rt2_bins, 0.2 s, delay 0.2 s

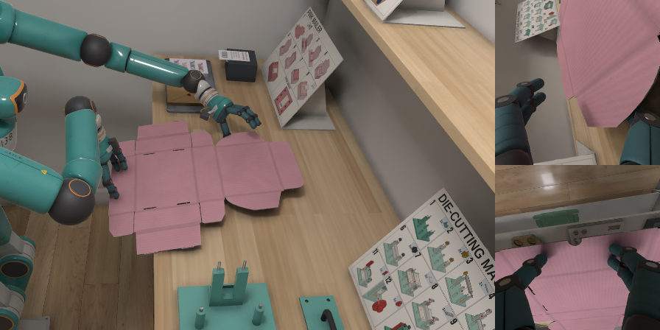R 388 20 822, 34 1 -94, 8 100 3, 92, tips 0 -55 145, 12 54 146, -12 54 146. L 755 146 888, 64 -68 -36, -25 26 -93, 99, tips 0 59 145, 12 -57 147, -12 -57 146. Base. Camera 470 -1025 1723, 20 76 -62, 98 -15 13

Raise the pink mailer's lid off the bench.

0 151 130 141 129 107 128 68 128 128 128 128 128 128 128 128 128 128 128 128 128 128 128 54 128 128 128 128 128 128 128 128 128 128 128 128
